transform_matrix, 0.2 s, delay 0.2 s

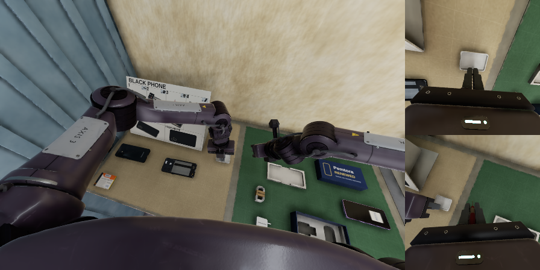R 464 -200 972, 51 14 -85, 26 -97 0, 10. L 451 -61 888, -2 -15 -99, -8 -99 15, 2. Base. Head 5 54. Camera 129 3 1511, 58 5 -81, 9 -100 0
right matrix: 0.821 0.256 0.509 0.464 0.217 -0.967 0.136 -0.200 0.527 -0.001 -0.850 0.972; gripper: 0.010
left matrix: 0.997 -0.080 -0.017 0.451 -0.081 -0.985 -0.152 -0.061 -0.005 0.153 -0.988 0.888; gripper: 0.002
base: 0.000 0.000 0.000
head: 0.089 0.942

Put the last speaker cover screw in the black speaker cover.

right matrix: 0.821 0.256 0.510 0.464 0.218 -0.967 0.134 -0.199 0.527 0.001 -0.850 0.972; gripper: 0.000
left matrix: 0.992 0.127 -0.005 0.433 0.126 -0.991 -0.050 0.024 -0.011 0.049 -0.999 0.885; gripper: 0.005
head: 0.091 0.943
